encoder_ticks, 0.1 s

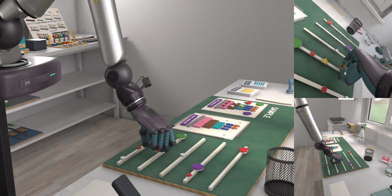R joints -13 51 -11 114 6 -20 12, 536 15 785, -1 0 -100, 99 -17 -1, 6, tips 17 30 106, 18 60 108, 6 43 70, -10 40 62, -21 40 56. Torso joints 692. Camera 870 -883 1216, -36 89 -28, 93 37 -1
1904,2628,1922,3350,2113,1818,2184,6,17,30,106,18,60,108,6,43,70,-10,40,62,-21,40,56,692

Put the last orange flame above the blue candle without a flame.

1775,2652,1867,3261,2213,1920,2185,4,17,32,105,18,58,107,6,43,71,-10,40,62,-21,40,56,692
